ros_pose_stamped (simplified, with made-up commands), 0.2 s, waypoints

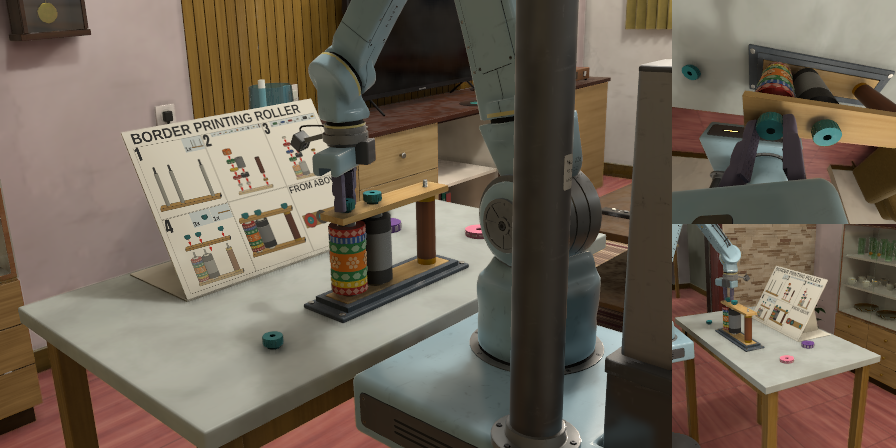R 406 -7 173, 0 0 -100, 38 -93 0, 27. Base. Camera -436 779 489, 71 -64 -30, -68 -73 -5
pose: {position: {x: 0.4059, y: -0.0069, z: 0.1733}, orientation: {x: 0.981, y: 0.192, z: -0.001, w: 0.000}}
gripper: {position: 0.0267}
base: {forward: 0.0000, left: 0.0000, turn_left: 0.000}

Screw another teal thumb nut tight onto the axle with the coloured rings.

pose: {position: {x: 0.4025, y: -0.0081, z: 0.1733}, orientation: {x: 0.999, y: 0.040, z: -0.001, w: 0.000}}
gripper: {position: 0.0180}
base: {forward: 0.0000, left: 0.0001, turn_left: 0.000}
